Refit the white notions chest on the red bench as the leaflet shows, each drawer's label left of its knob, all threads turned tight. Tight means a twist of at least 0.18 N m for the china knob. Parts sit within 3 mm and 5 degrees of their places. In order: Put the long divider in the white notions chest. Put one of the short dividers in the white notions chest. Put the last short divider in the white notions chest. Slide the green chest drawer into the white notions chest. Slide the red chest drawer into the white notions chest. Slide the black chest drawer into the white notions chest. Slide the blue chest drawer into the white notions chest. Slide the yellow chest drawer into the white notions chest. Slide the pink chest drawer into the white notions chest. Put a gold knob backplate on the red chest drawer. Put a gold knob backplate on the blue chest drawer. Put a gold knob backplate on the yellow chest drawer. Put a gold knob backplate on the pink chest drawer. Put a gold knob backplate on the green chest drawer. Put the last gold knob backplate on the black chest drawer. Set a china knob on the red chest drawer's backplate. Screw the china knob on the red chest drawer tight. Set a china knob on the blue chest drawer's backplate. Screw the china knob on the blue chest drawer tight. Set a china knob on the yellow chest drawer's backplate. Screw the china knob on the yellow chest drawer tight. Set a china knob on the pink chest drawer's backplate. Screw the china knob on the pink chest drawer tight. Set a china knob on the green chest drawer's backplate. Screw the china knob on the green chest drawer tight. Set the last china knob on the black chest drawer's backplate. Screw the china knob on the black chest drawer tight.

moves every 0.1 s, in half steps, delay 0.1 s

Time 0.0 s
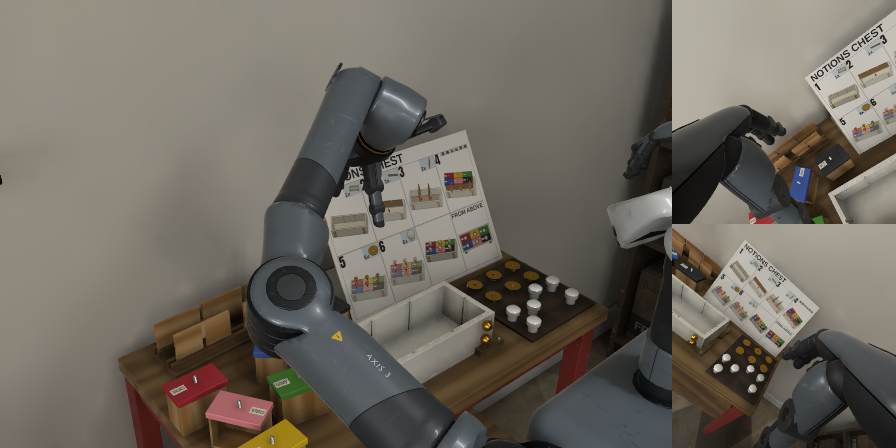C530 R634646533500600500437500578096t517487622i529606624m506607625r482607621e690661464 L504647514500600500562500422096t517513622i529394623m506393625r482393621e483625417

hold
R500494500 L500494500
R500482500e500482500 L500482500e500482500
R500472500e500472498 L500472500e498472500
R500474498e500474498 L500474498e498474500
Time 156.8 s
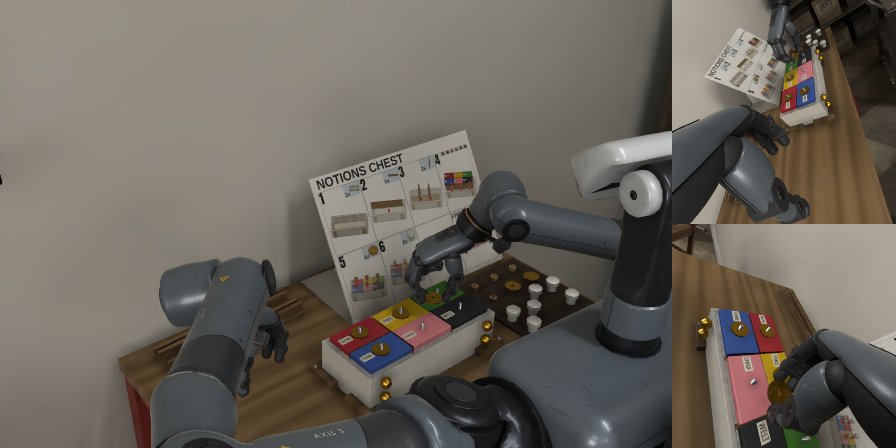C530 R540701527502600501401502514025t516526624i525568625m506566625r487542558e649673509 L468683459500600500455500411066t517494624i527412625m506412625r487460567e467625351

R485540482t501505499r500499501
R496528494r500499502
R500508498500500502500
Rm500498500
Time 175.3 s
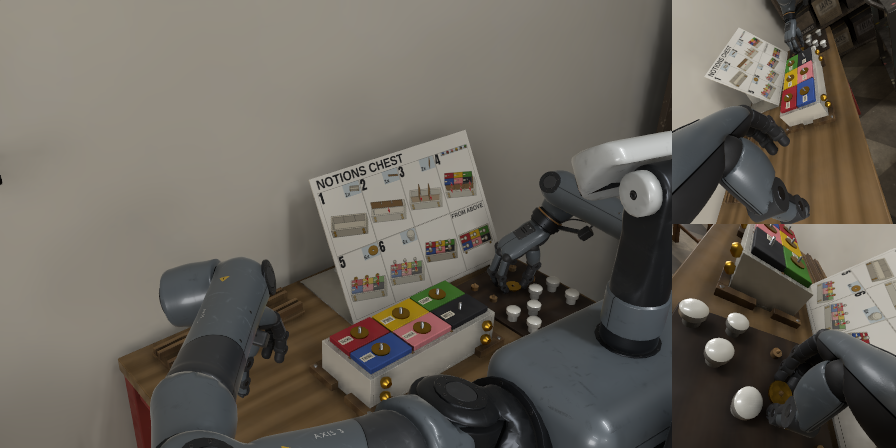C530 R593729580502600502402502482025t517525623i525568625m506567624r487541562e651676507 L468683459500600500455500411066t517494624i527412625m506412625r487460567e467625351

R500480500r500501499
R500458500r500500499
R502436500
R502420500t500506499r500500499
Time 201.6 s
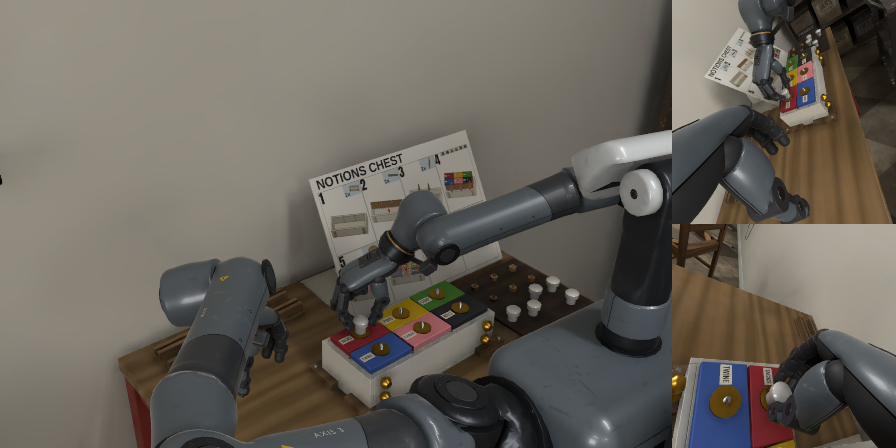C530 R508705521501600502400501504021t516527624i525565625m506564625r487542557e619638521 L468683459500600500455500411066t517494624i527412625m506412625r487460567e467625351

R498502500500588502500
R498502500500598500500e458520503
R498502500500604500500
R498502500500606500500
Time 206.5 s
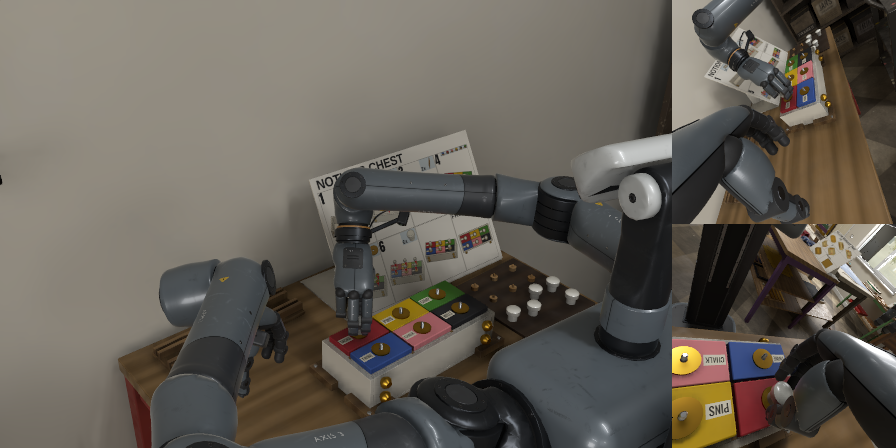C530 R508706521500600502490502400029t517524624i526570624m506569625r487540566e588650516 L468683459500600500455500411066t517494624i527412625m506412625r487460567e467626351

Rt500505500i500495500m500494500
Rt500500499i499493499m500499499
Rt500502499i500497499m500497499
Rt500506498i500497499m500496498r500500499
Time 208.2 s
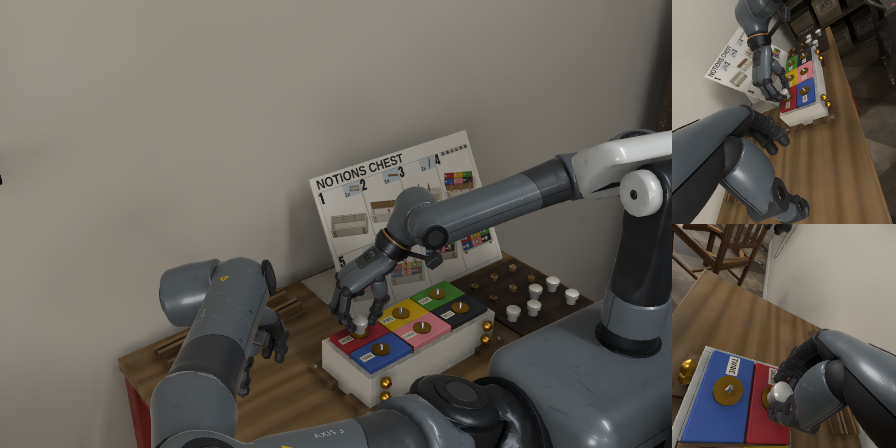C530 R508706521501600503401501483021t517528624i525565625m506565625r487542558e616631520 L468683459500600500455500411066t517494624i527412625m506412625r487460567e467625351

R500500500500564502500
R500500500500566502500e498510502
R498500500500580502500
R496500500500596500500
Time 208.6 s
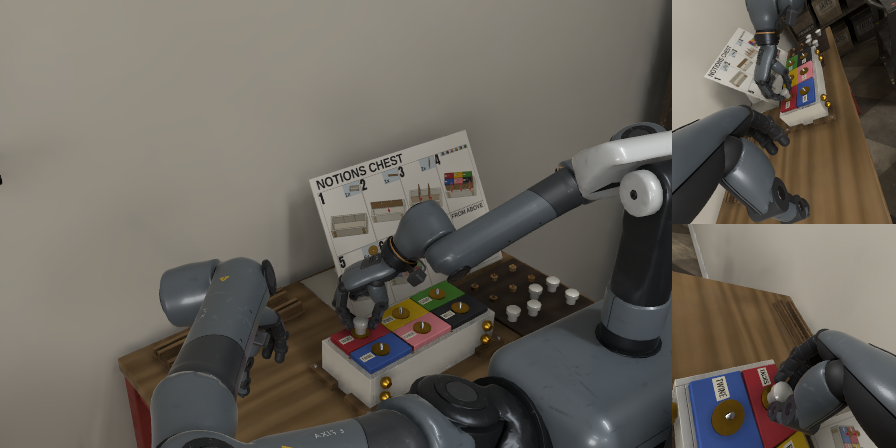C530 R508705521500600502405499531021t517528624i525565625m506565625r486543557e617630520 L468683459500600500455500411066t517494624i527412625m506412625r487460567e467625351

R496500500500604500500e440514500
R498500500500606502500
R498500500500606500500e412504485
R498500500500604500500
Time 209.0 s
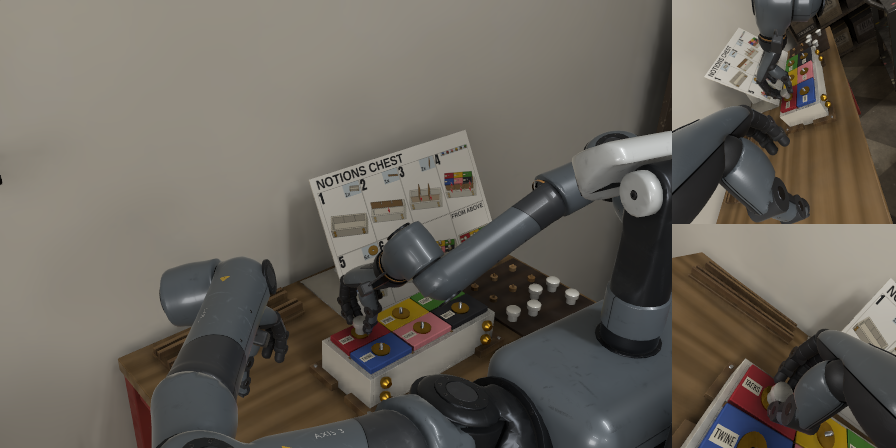C530 R508705521499600502452498588021t517528624i525565625m506565625r486543557e605634520 L468683459500600500455500411066t517494624i527412625m506412625r487460567e467625351

R498500500502606498500
R500500500500600498500e417520471
R500500498500564498500
R500500498500524498500
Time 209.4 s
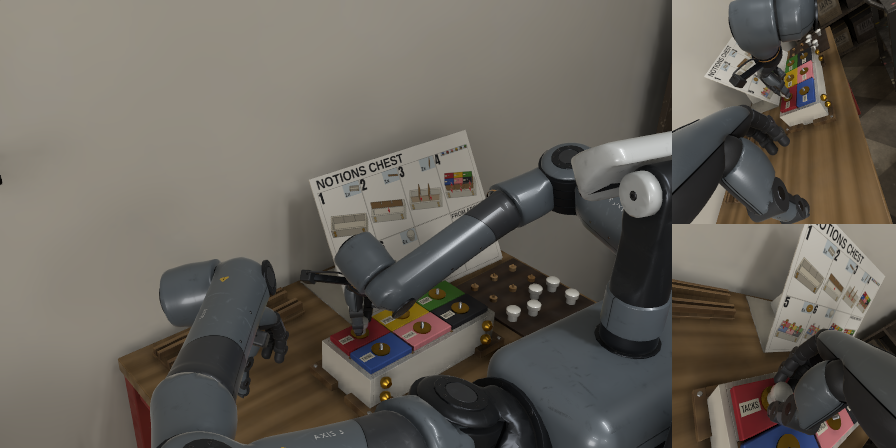C530 R507705521499600502527498596021t516528624i525565625m506565625r486543557e587637515 L468683459500600500455500411066t517494624i527412625m506412625r487460567e467625351

hold
Rt503507498m500496498
Rt502506499i500497500
Rr500499501
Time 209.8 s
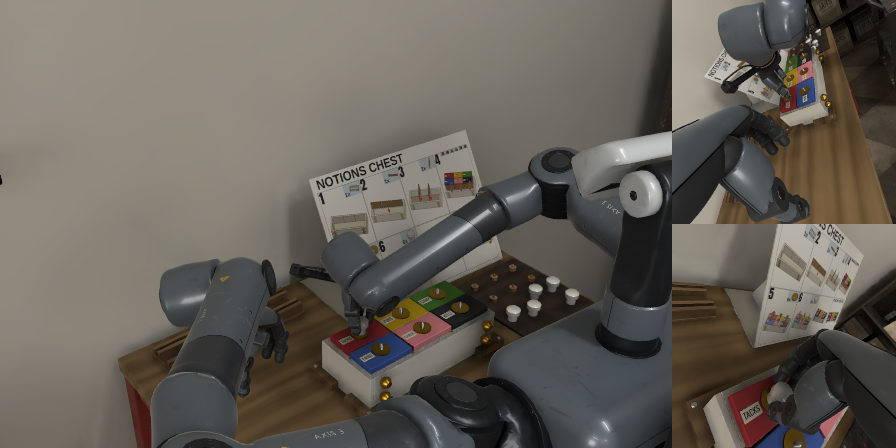C530 R507705521500600502537498593021t517528624i525565625m506565625r486543557e584637514 L468683459500600500455500411066t517494624i527412625m506412625r487460567e467625351

R500500500500498500500t501504500i500498500m500498500r500500501
R500500500500492502500t500501500i500500499m500499500r500501500
R500500500500476502500t500499500i500501499m500501500r500501499
R500500500500450500500t500499500i500501500m500502500
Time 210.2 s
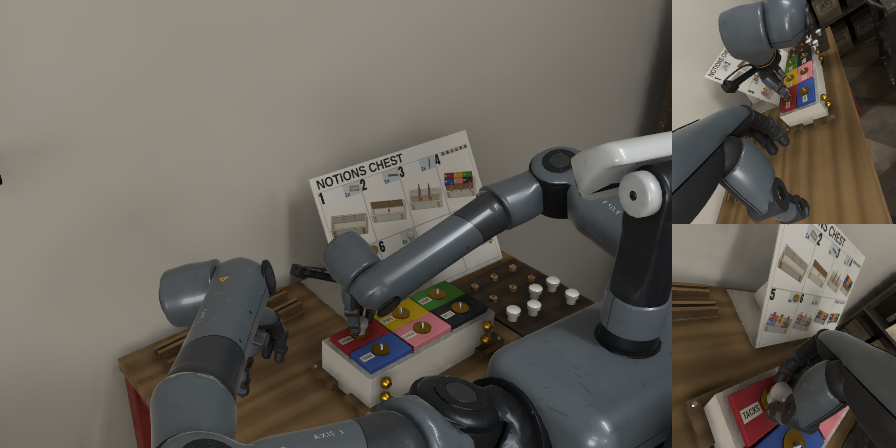C530 R507705521499600502535498594022t517527624i525566625m506565625r486543558e585637514 L468683459500600500455500411066t517494624i527412625m506412625r487460567e467625351

R500500500500426500500t499498500i500502500m500503500e557482520
R502500500500410500500t499497500i500502500m500503500
R502498500500402500500i500502500e583486521
R502498498498400500500m500502500r500498504
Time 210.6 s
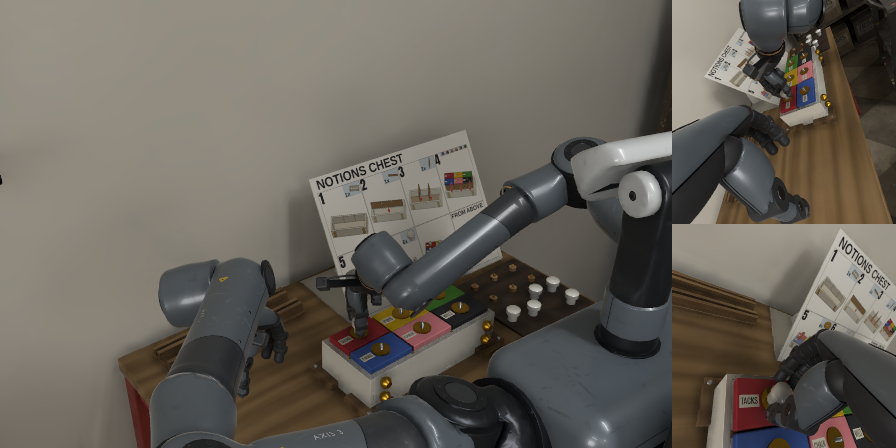C530 R507705521500600502484498599027t517525624i525568625m506568625r486543557e596634518 L468683459500600500455500411066t517494624i527412625m506412625r487460567e467625351

R502500498498398500500t500500499i500501500r500499505e582492511
R502500500500398500500r500499505
R500498502500404502500r500499505
R500500502500416502500m500500499r500499504e528476495
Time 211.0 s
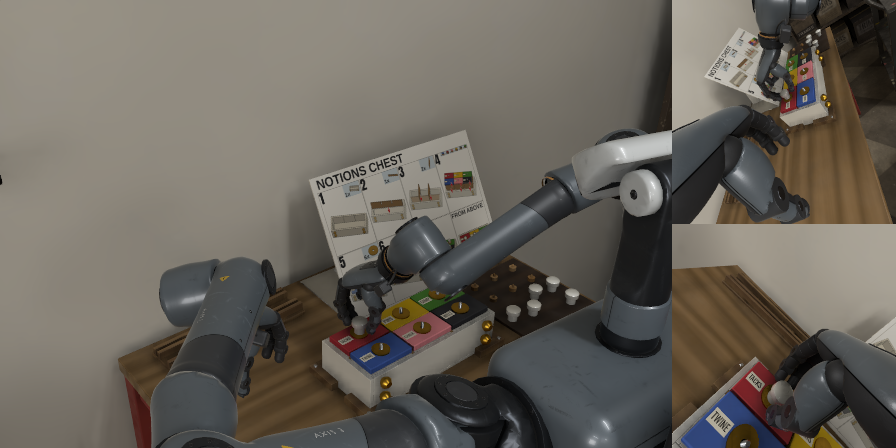C530 R508705520501600502420499560029t517524623i526569625m506570625r487542561e613632520 L468683459500600500455500411066t517494624i527412625m506412625r487460567e467625351

R502500502498426500500r500499504
R500498502498432500500e490462490
R500498502500438500500
R500498502502442500500e494528508
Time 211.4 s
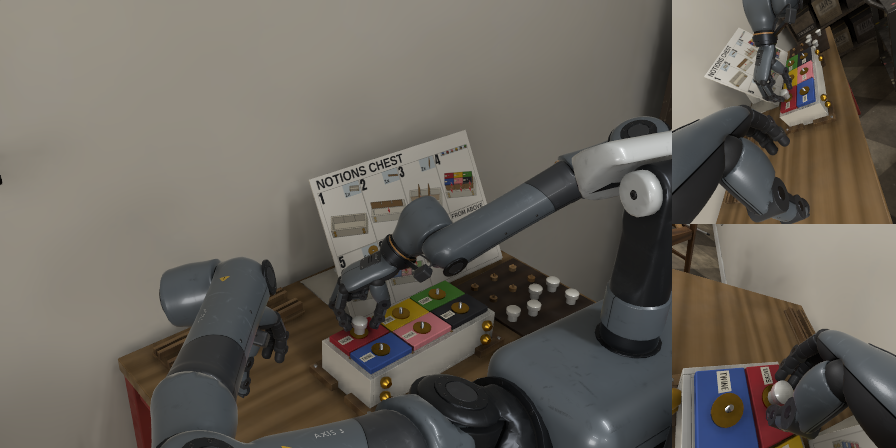C530 R508706521500600502400500505029t517524623i526569625m506570624r487540566e615626518 L468683459500600500455500411066t517494624i527412625m506412625r487460567e467625351

R498498500500438500500e499570516
R502500502500424500500e488590516
R502500502500412500500
R500500500500404498500
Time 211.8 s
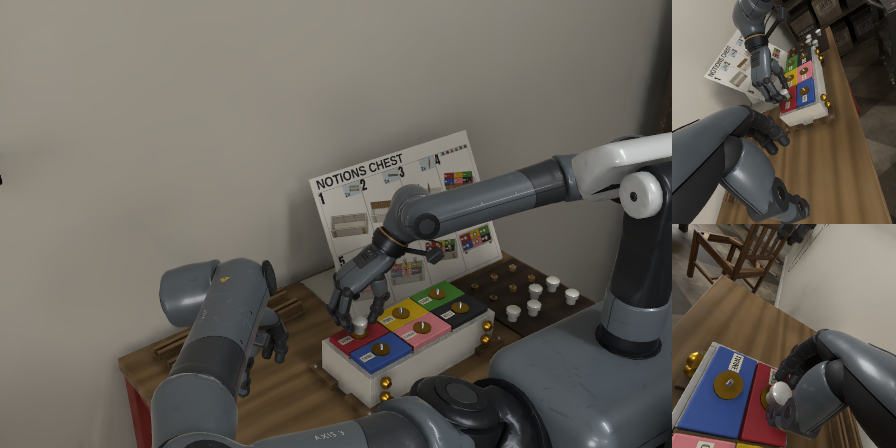C530 R508706521500600503410501457029t517524623i526569625m506570624r487540566e614638521 L469683459500600500455500411066t517494624i527412625m506412625r487460567e467625351

R500500498500398498500
R500500498500398498500e403528481
R500500500500402498500
R500500500500436498500
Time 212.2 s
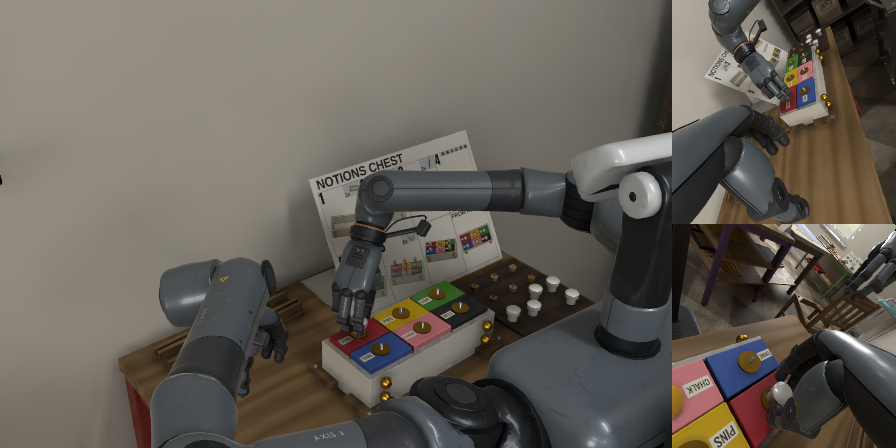C530 R508706521499600502462502407029t517524623i526569625m506570624r487540566e597648519 L468683459500600500455500411066t517494624i527412625m506412625r487460567e467625351

R502502500502476498500
hold
R502498500
hold
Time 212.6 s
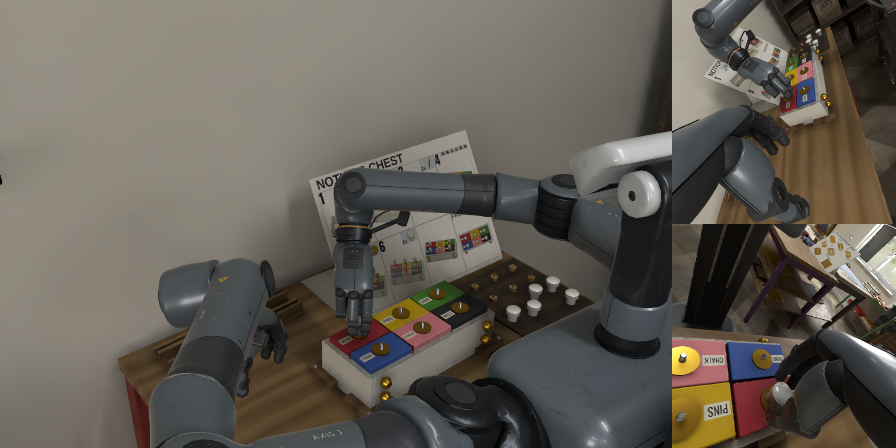C530 R508706521500600502490502400029t517524623i526569625m506570624r487540566e588650516 L468683459500600500455500411066t517494624i527412625m506412625r487460567e467625351

hold
Rt500504500i500495500m500496500
hold
Ri500495500m500496500
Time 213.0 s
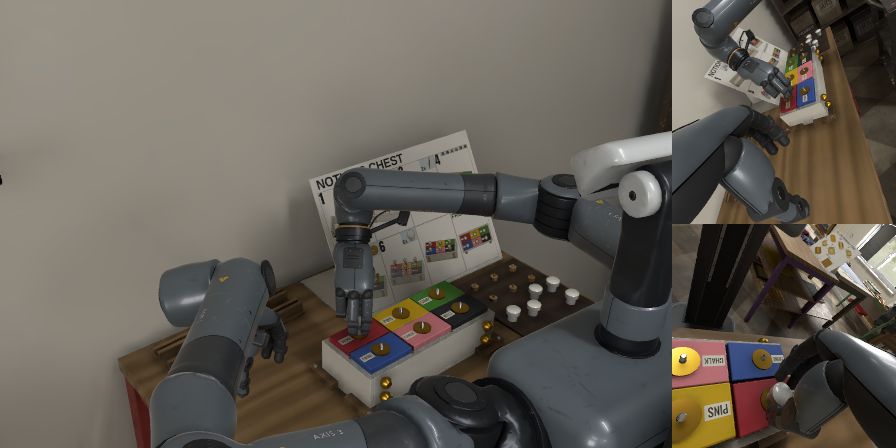C530 R508706521500600502490502401028t517525623i525568625m506569624r487540566e588649516 L468683459500600500455500411066t517494624i527412625m506412625r487460567e467625351

Rt500498500i500499500m500496500
Rm500495500
Rt500502500i500497500m500500499
Rt501507499i500496499m500499499r500500498
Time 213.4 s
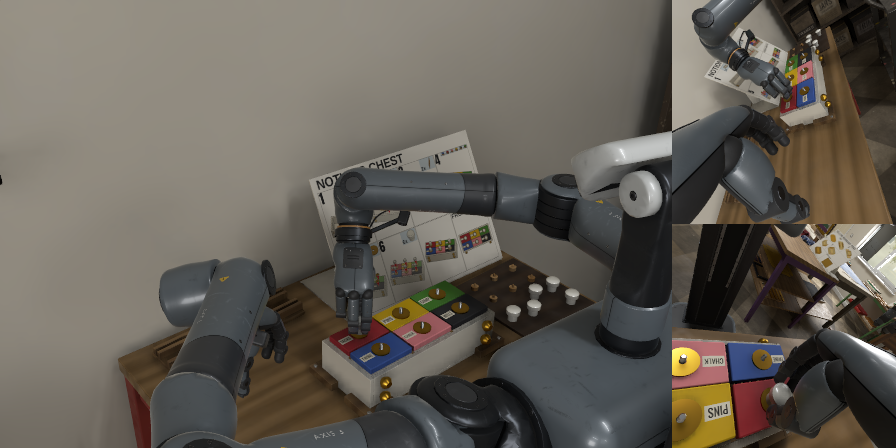C530 R508706521500600502490502401024t517524623i525565625m506564625r487540566e588649516 L468683459500600500455500411066t517494624i527412625m506412625r487460567e467625351

Rr500500497
R500500500500512500500i500496499m500498499e512490506
R500500500500538500500t500505499m500497499r500500497
R500500500500566500500r500500497
R502502500500588500500e587482523
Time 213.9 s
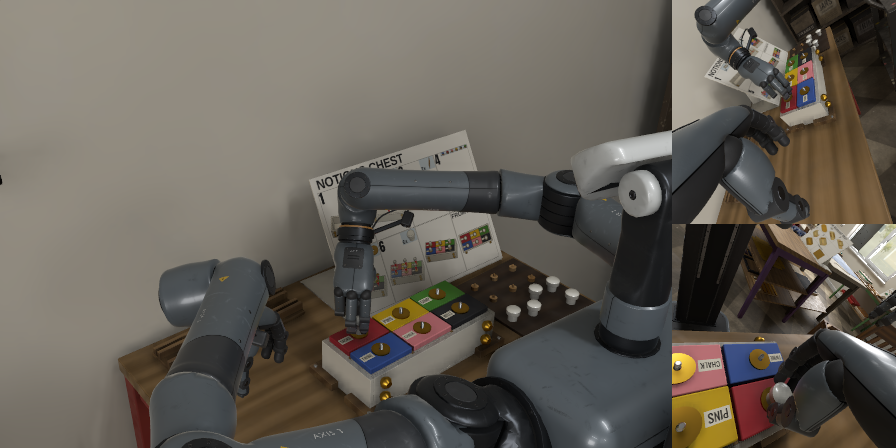C530 R508706521500600503477503403022t517526623i525565625m506565624r487540563e592648518 L468683459500600500455500411066t517494624i527412625m506412625r487460567e467625351

R502502500500602502500t501506499i500495499r500500497
R500500502500606502500t501507499
R500502500500594502500r500501497e558428498
R500502500500574502500e524404487
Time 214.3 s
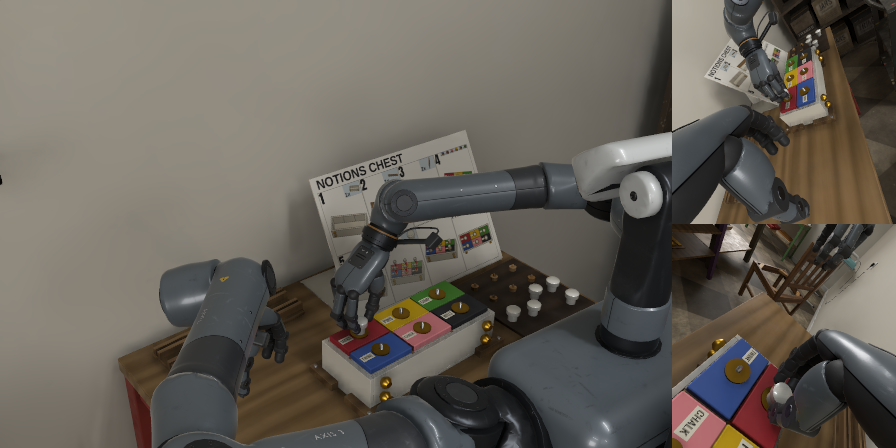C530 R508706521501600503418502442022t516526623i525564625m506565624r487541560e611642521 L468683459500600500455500411066t517494624i527412625m506412625r487460567e467625351

R500504500500562500500m500497499r500501498e503402478
R502504502500556500500
R502504502500556500500
R502504500500556500500e504486496
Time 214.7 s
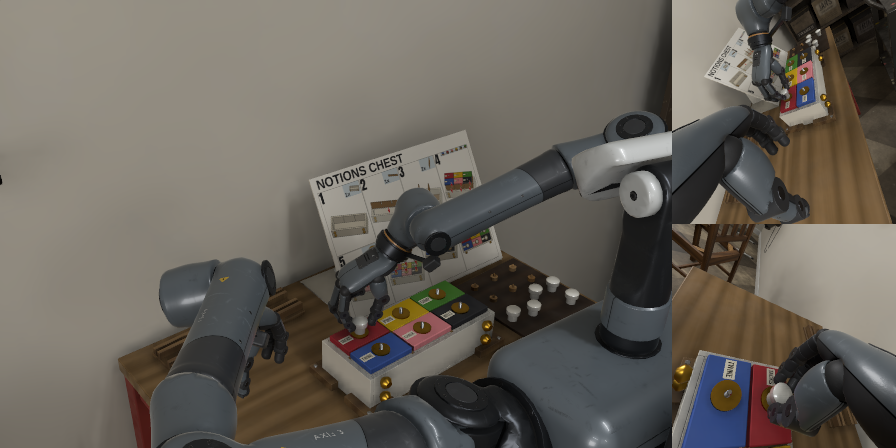C530 R508705521500600503401500489021t516526623i525564625m506565624r487542557e613623517 L468683459500600500455500411066t517494624i527412625m506412625r487460567e467625351

R502504500500554500500
R500504500500556500500t502507499r500501499
R498504502500572500500
R498502502502592500500e468522505
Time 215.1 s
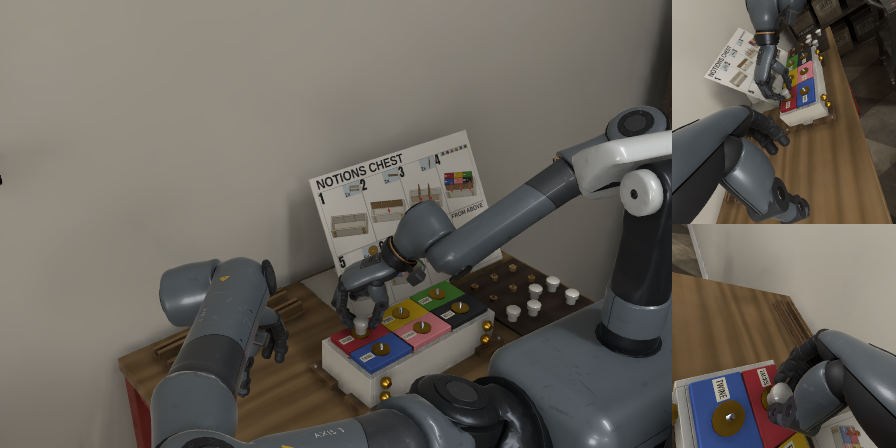C530 R508705521500600502405500530021t516527623i525564625m506565624r487542557e614623518 L468683459500600500455500411066t517494624i527412625m506412625r487460567e467625351

R498502502502604500500
R498504502502606500500e424508492
R498504500502606500500
R500502500502608500500e407510477
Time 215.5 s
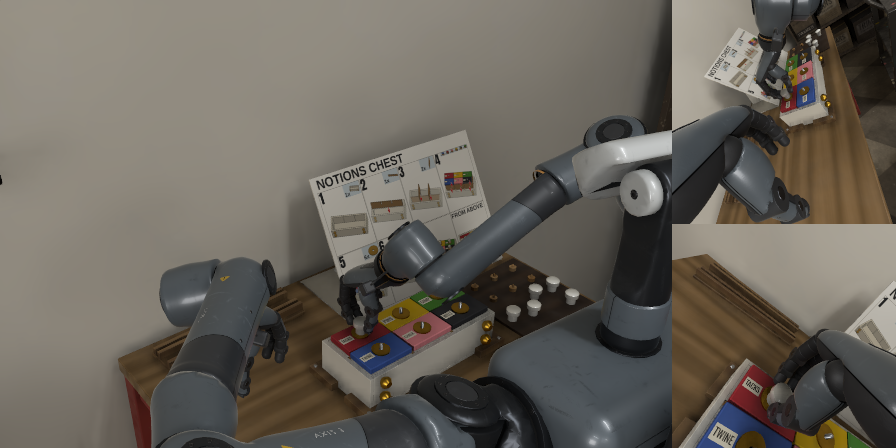C530 R507705521499600501449499586021t516526624i525564625m506565624r486543556e604626518 L468683459500600500455500411066t517494624i527412625m506412625r487460567e467625351

R498502500500606498500 L498500500
R498502500500602498500
R500502498502570498500e441514476
R500502496500528496500
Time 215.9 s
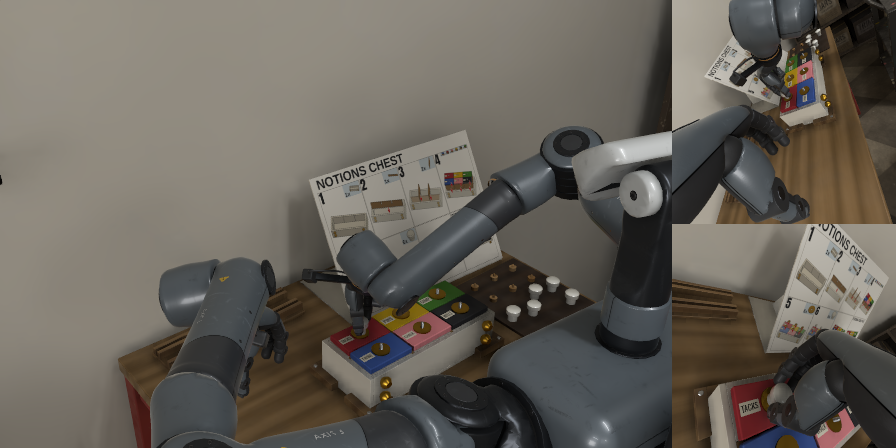C530 R507705521498600502526499597021t516527624i525564625m506565624r486543556e586629513 L468683459500600500455500411066t517494624i527412625m506412625r487460567e467625351

hold
L502500502
Rt502506499m500498500
R500502498500494500500t501503500i500498500m500499500
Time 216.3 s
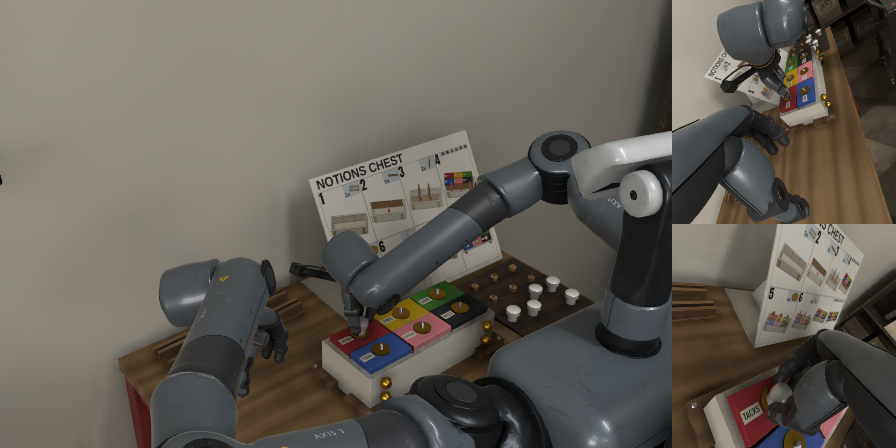C530 R507705521499600502537498593021t517527624i525564625m506565624r486543556e582629511 L468683459500600500455500411066t517494624i527412625m506412625r487460567e467625351

R500500498500486500500t500499500i500501500m500501500
R500500500500466500500i500501500
R498500500500442500500t499498500i500501500m500502500
R500500500500420500500t500497500i500502500m500503500
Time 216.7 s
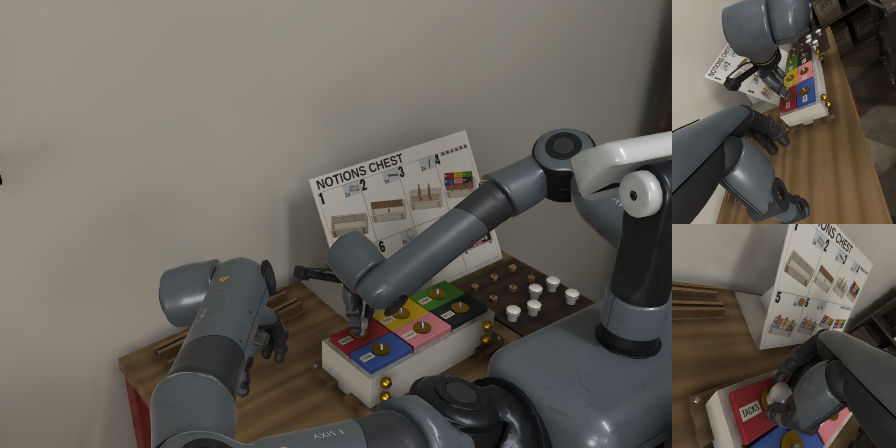C530 R507705521499600502525498597024t517526624i525566625m506566624r486543556e585629512 L468683459500600500455500411066t517494624i527412625m506412625r487460567e467625351

R502500500500406500500t500497500i500503500m500503500e575486522
R502498500500400500500t500499500i500503500r500499502
R502498500500398500500i500503500r500499505e584494517
R502500500498398500500i500501499r500498507
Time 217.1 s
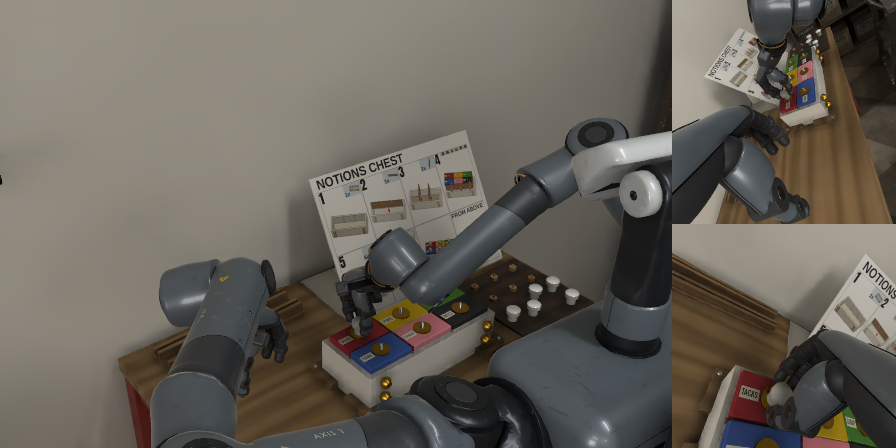C530 R507705521500600502458498591029t517523624i525569625m506569624r486542556e601626517 L468683459500600500455500411066t517494624i527412625m506412625r487460567e467625351

R502500500498400500500r500498506e562492504
R502498502500412502500r500499505
R500498502500426502500e514470490
R500498502498436500500r500500502
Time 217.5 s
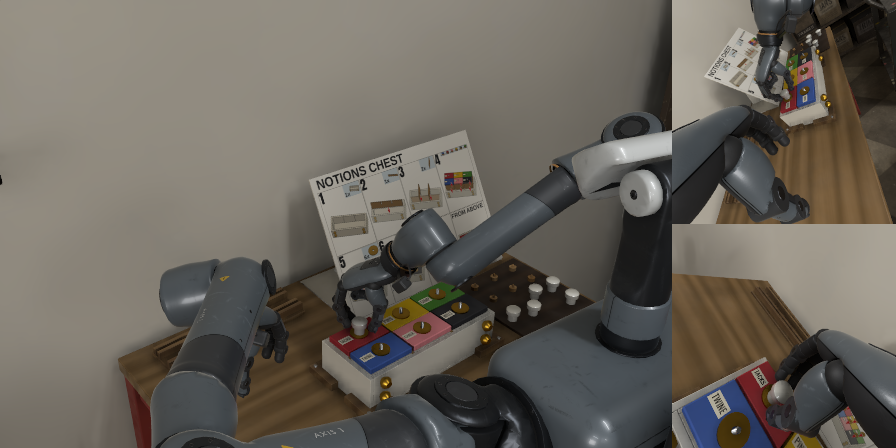C530 R508705520500600503408499539029t516524624i526569624m506569624r487540564e614624518 L468683459500600500455500411066t517494624i527412625m506412625r487460567e467625351

R500498502500442500500
R498498502500446500500r500500501
R498498502500448500500e502538514
R500500498500448500500e511576526
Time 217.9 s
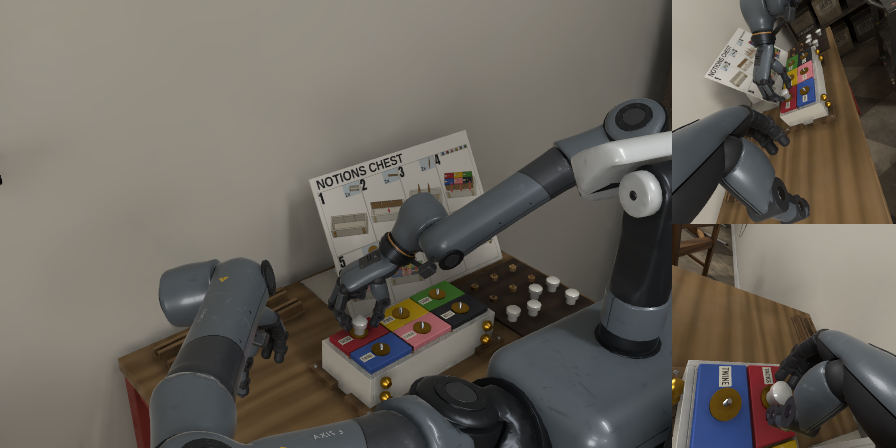C530 R507705521499600502400499495029t516524624i526569624m506569624r487540566e612619516 L468683459500600500455500411066t517494624i527412625m506412625r487460567e467625351

R502500500500438500500e505602528
R502498502500420500500e483602519
R502500502500408498500
R500500502500402500500
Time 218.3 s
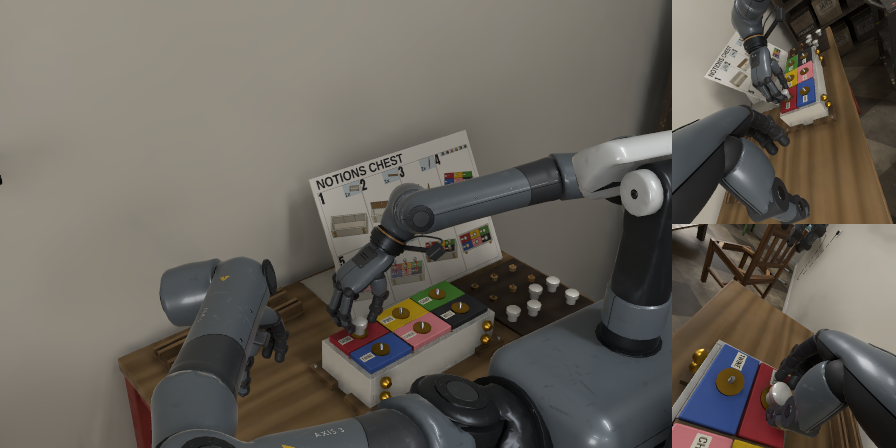C530 R508705521500600502414501450029t516524624i526569624m506569624r487540567e612638521 L469683459500600500455500411066t517494624i527412625m506412625r487460567e467625351

R498502500500398500500
R500502500502398498500e397522475
R500500500502416498500
R500498500502458498500
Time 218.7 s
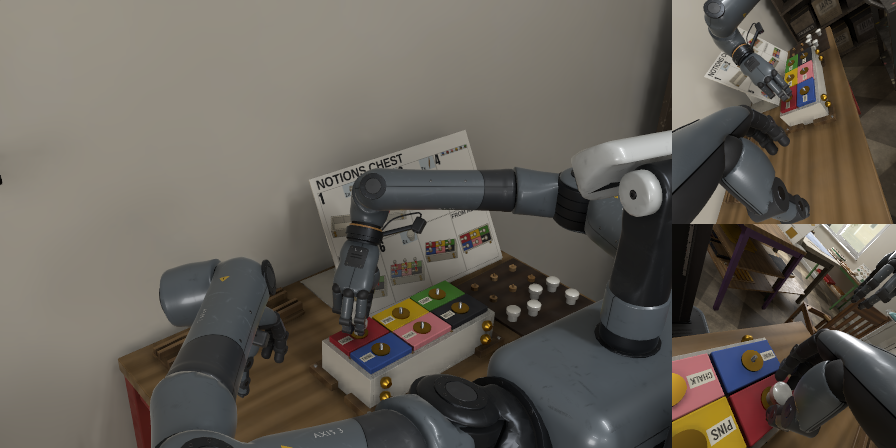C530 R508706521499600502472501404029t516524624i526569624m506569624r487540567e594648518 L468683459500600500455500411066t517494624i527412625m506412625r487460567e467625351

R500500500502488498500
hold
hold
hold
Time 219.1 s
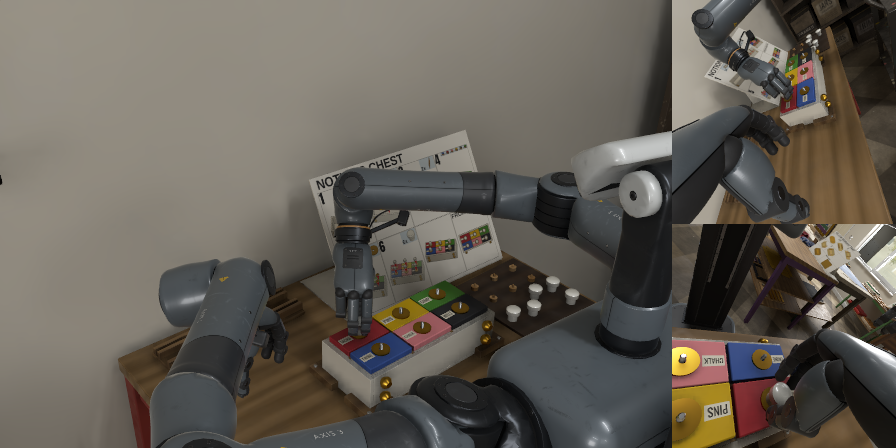C530 R508706521500600502490502400029t516524624i526569624m506569624r487540567e588648516 L468683459500600500455500411066t517494624i527412625m506412625r487460567e467625351

Rt500503500i500499500m500498500
Rt500506500i500496500m500495500
hold
Rt500505500i500496500m500495500
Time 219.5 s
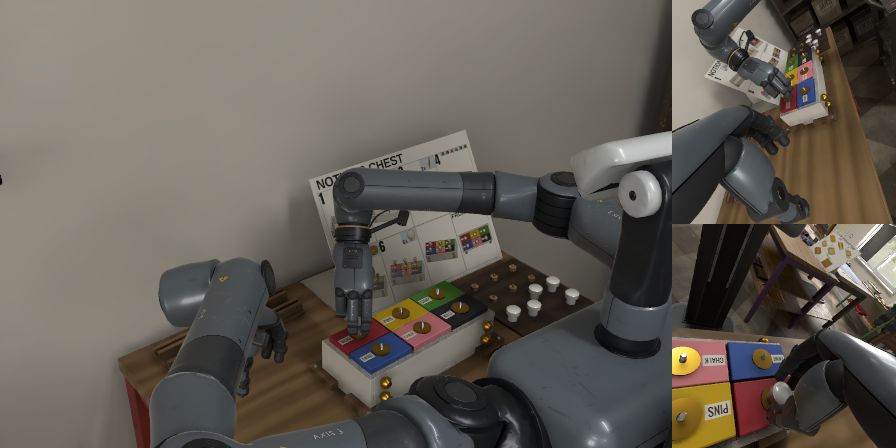C530 R508706521500600502490502400025t517526624i525568624m506567624r487540567e588648516 L468683459500600500455500411066t517494624i527412625m506412625r487460567e467625351

Rt500500499i500496500m500501500
Rt501504499i500499500m500498499
Rt501509497i500498499m500497498r500500497
Rt501507498i500499499m500497499
R500498500500504500500r500500497
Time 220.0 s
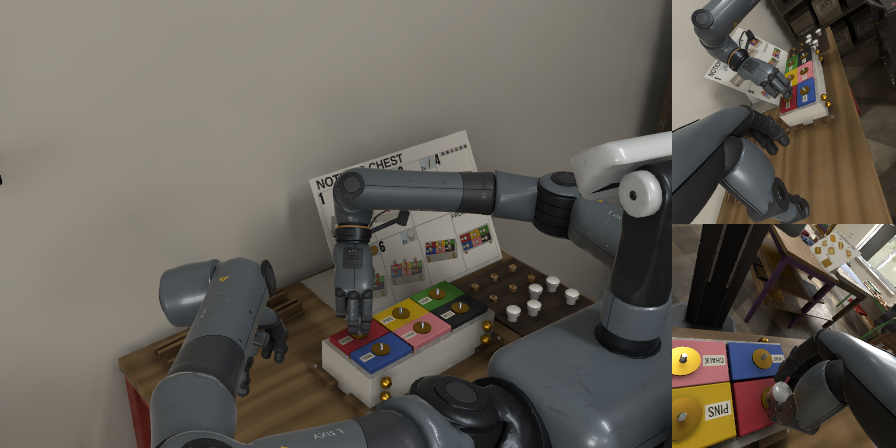C530 R508706521500600502490502401021t517528623i525566625m506565624r487540565e588648516 L468683459500600500455500411066t517494624i527412625m506412625r487460567e467625351

R500498498500526500500t500505499r500500497
R502500498500552500500r500500497e553490522
R502500500500578502500
R500500500502594502500t501506499i500498500r500501498e591470521
